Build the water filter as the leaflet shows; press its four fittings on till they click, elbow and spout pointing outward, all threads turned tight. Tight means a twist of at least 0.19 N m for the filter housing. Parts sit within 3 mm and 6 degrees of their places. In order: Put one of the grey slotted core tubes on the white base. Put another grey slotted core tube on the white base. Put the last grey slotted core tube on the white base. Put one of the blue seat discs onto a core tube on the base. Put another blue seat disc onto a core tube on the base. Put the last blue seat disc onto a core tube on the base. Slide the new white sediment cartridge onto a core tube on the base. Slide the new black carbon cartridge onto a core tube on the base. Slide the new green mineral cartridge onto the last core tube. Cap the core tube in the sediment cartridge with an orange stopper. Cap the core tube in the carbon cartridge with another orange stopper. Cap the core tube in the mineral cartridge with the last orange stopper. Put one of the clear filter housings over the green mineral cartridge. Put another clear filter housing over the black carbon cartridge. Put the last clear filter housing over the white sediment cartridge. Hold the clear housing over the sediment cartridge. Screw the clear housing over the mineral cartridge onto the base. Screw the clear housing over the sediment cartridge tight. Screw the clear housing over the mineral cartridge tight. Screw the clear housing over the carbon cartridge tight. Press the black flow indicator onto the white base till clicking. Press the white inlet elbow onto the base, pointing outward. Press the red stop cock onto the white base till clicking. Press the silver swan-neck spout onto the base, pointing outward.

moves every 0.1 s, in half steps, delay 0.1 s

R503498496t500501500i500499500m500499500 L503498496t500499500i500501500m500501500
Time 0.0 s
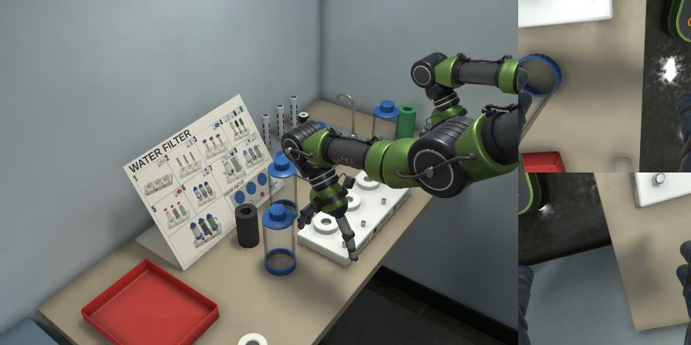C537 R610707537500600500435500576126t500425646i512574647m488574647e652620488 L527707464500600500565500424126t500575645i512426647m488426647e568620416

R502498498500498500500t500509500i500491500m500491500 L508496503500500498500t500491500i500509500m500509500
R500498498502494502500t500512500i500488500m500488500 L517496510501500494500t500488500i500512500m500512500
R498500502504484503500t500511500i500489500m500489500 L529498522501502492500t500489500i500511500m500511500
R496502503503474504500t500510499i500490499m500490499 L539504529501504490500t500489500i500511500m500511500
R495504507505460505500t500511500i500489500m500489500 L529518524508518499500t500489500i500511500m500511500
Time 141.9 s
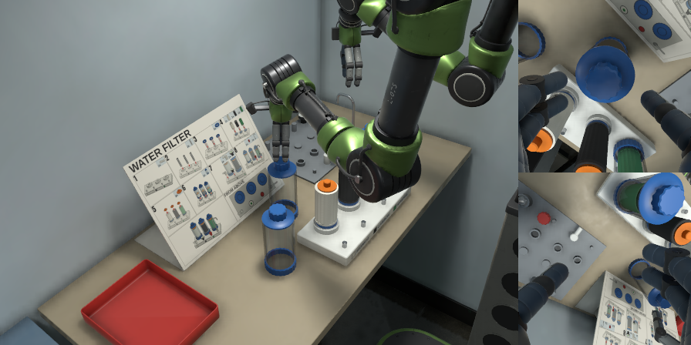C537 R551662575502598481512481403066t500458645i512541647m488541647e616642519 L503688528495600492503508600066t500542646i512459647m488459647e548642440

R485472538498474500500
hold
hold
hold
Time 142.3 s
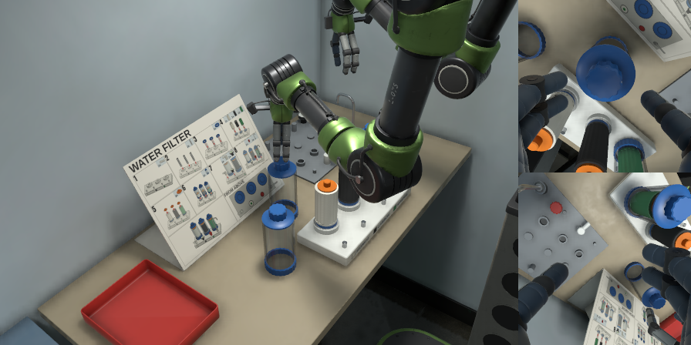C537 R549658581505598480525480405066t500458645i512541647m488541647e609641526 L504688528494600492503508600066t500542646i512459647m488459647e548642440

hold
hold
L500514498t500495500i500505500m500505500
L501530496
R500498498 L501546496t500495500i500505500m500505500
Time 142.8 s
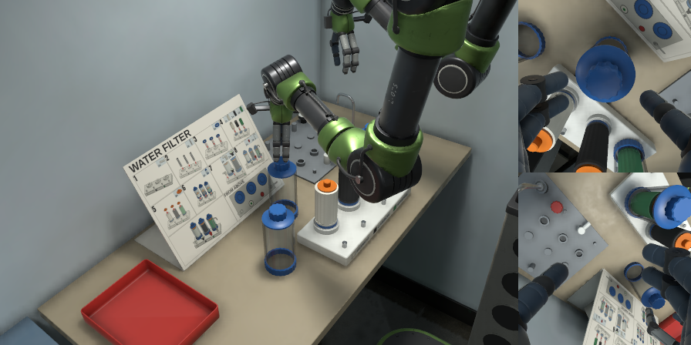C537 R549658581505598481526480405066t500458645i512541647m488541647e609640526 L503689528494600492503508600062t500540646i512461647m488461647e548642440

L503552496t500495500i500505500m500505500
L502546498t500495500i500505500m500505500
L502536498t500495500i500505500m500505500
Lt500495500i500505500m500505500
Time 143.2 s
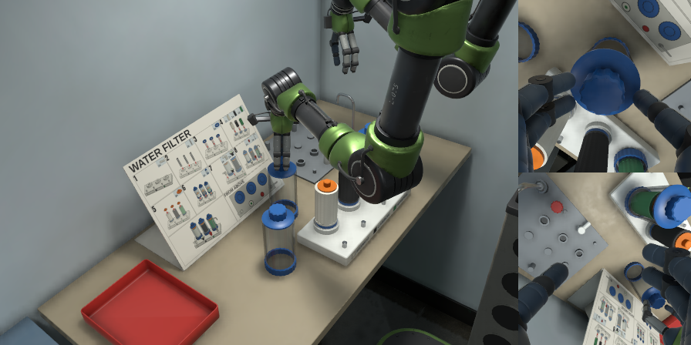C537 R549658581505598481526480405066t500458645i512541647m488541647e609640526 L504696528495600492503508600050t500534646i512467647m488467647e549642439

R502498498 Lt500494500i500505500m500506500
Lt500494500i500505500m500506500
Lt500494500i500505500m500506500
Lt500494500i500505500m500501500
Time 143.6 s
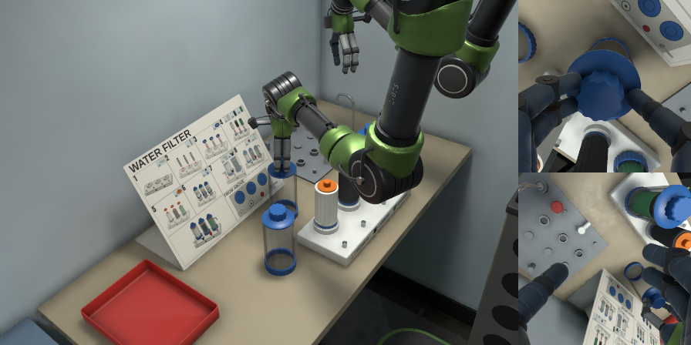C537 R549658581505598481526480405066t500458645i512541647m488541647e609640526 L504698528495600492503508600040t500529646i512472647m488472647e549642439

Li500500499
Lt500493499
L501502496t500492499i500500499
hold
Lt500493499i500500501
Lt500493499
Lt500493499
Lt500493499i500501499
hold
L501500496t500493499
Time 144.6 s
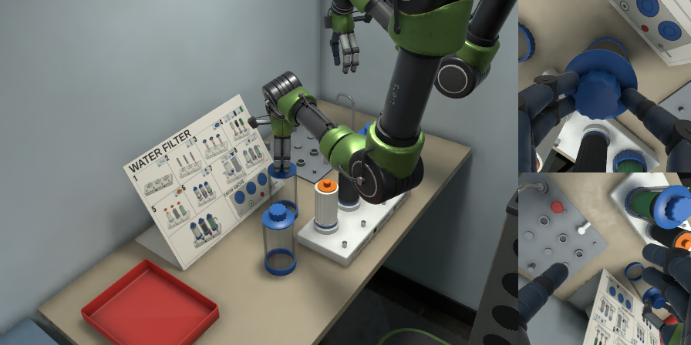C537 R549658581505598481526480405066t500458645i512541647m488541647e609640526 L504698528495600493503507600036t500523646i512469647m488470648e549642439

L501490496i500501500m500502499
L501472496t500493499i500501500
L501444496t500493499i500501500
L506416499500502500500t500494497i500506498m500507498
L524388501500504500500t500483492i500516496m500517495
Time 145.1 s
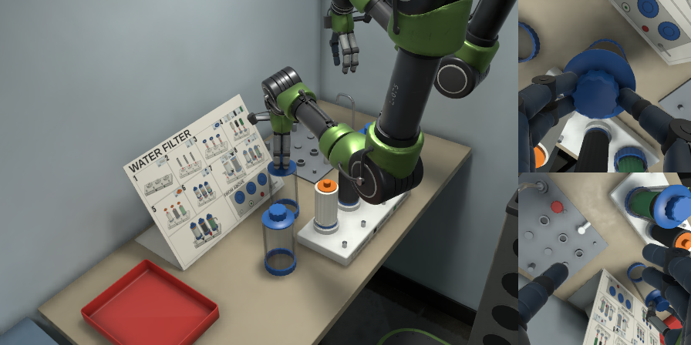C537 R549658581505598481526480405066t500458645i512541647m488541647e609640526 L503693527495600492503508600033t500519646i512468647m488469647e549642439

L548370502500508500500t500472486i500525493m500526492
L574358502500512500500t500470484i500526492m500528491
L595352502498516500500
L607350502498518500500
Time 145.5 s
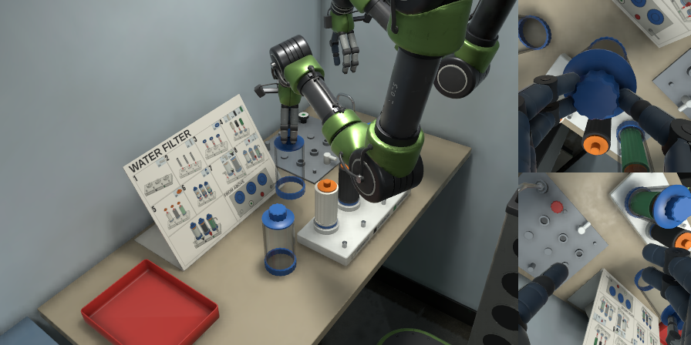C537 R549658581505598481526480405066t500458645i512541647m488541647e609640526 L511674528494600493507507599030t500518645i512471646m488471646e549642440

L615352501500520500500
L626370494500520498500
L633396489500520498500
L627438484500520498500
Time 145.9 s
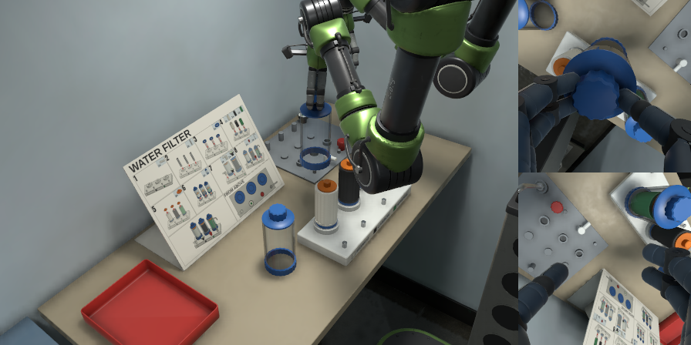C537 R549658581505598481526480405066t500458645i512541647m488541647e609640526 L528652528493600494518507598030t500518645i512471646m488471646e550641444

L613474483498518498500
L585500483498514500500
L558510485498510500500
L534510490
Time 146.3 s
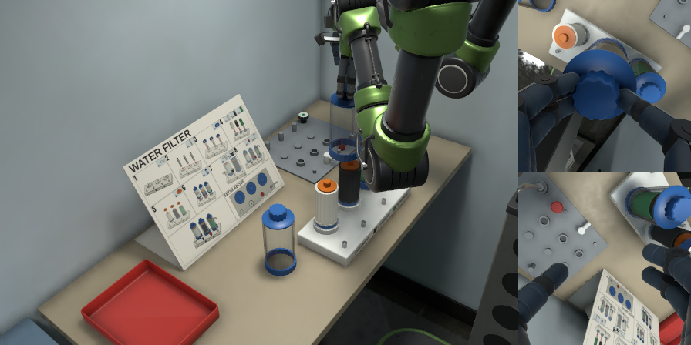C537 R549658581505598481526480405066t500458645i512541647m488541647e609640526 L545647526492600494527508596030t500518645i512471646m488471646e553641444

hold
hold
hold
hold
L503506496
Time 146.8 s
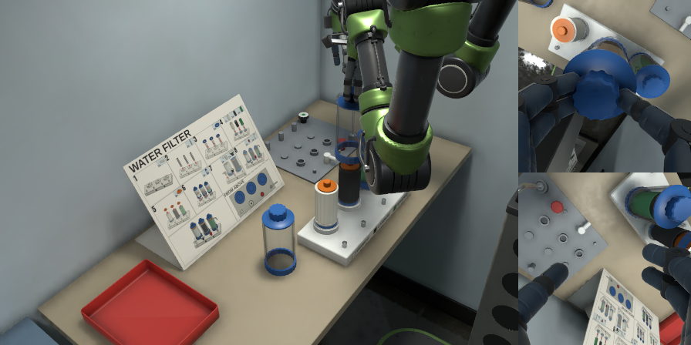C537 R549658581505598481526480405066t500458645i512541647m488541647e609640526 L548649525492600494528508596030t500518645i512471646m488471646e554642442

L503516496
L501522496
L500526498
L500536498
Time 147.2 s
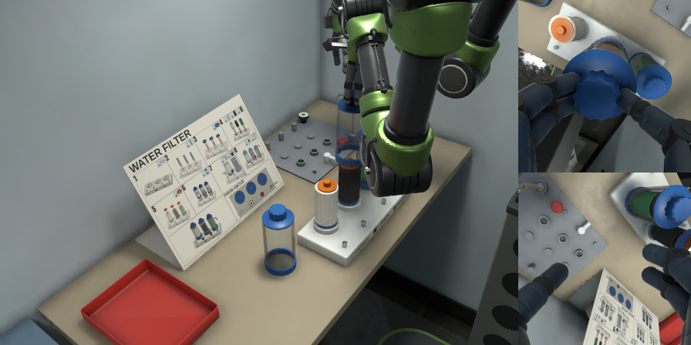C537 R549658581505598481526480405066t500458645i512541647m488541647e609640526 L548651525492600494528508596030t500518645i512471646m488471646e554642441

L500550498
L501568496
L501582496502500500500
L501592496
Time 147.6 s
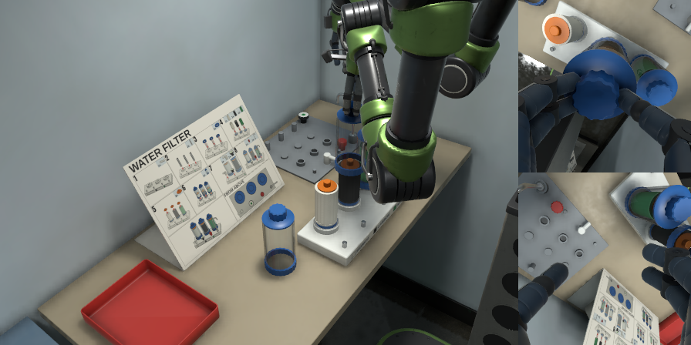C537 R549658581505598481526480405066t500458645i512541647m488541647e609640526 L548659525492600494528508596030t500518645i512471646m488471646e555643437

L501596496
L501596496
L503594496
L503584496
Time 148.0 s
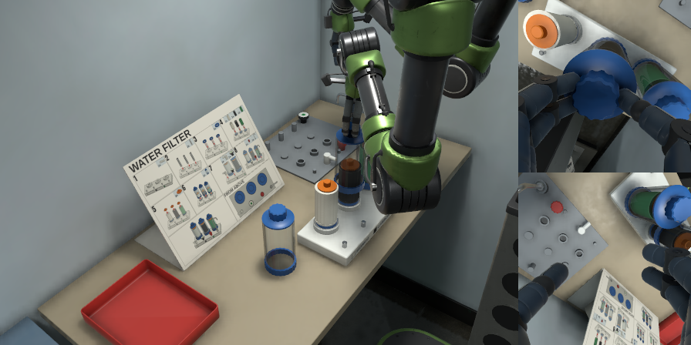C537 R549658581505598481526480405066t500458645i512541647m488541647e609640526 L548674525492600495528507596030t500518645i512471646m488471646e555643430

L502570498
L500552498
L500536498
L501520496
